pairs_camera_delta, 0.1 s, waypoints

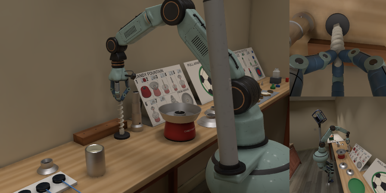R -119 8 1353, 3 96 27, -92 13 -38, 5, tips 0 -10 145, 8 5 146, -10 6 146. Base. Camera 1369, -3 -96 -27

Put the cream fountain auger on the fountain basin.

position x=-1 y=-29 z=-8 rotation rx=+0.7 ry=+0.0 rz=+0.2 grip=+34 thumb thumb_x=+0 thumb_y=+30 thumb_z=-23 index index_x=-36 index_y=-21 index_z=-37 middle middle_x=+36 middle_y=-21 middle_z=-37 | base forward=+0 left=+0 turn_left=+0.0
